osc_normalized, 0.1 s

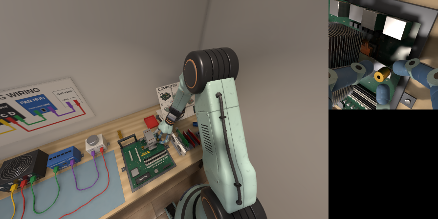R 392 26 51, -1 49 -87, -27 -84 -47, 29, tips 0 -22 147, 19 11 146, -20 11 147. Base. Camera 43 172 696, 63 -33 -70, -47 -88 0

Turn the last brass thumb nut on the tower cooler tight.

[0.000, 0.000, 0.000, 0.007, -0.164, 0.293, 0.59, 0.000, 0.000, 0.000, 0.000, 0.000, 0.000, 0.000, 0.000, 0.000, 0.000, 0.000, 0.000]
